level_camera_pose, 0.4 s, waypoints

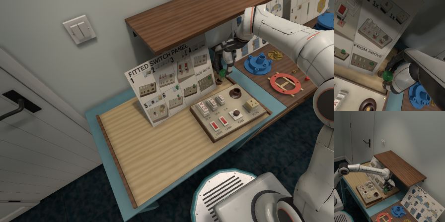R 250 607 593, 12 95 -28, -36 31 88, 36, tips 21 36 177, 34 93 178, 9 94 178, -15 61 79, -31 60 72. Base. Camera 701, -8 85 51, 100 9 0
R562652398512595472464531588036t500500500i500500500m500500500r500500500l500500500 B500500500

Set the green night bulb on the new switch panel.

R574645394523595479429531563021t502522494i498487496m500491497r500501500l501500500
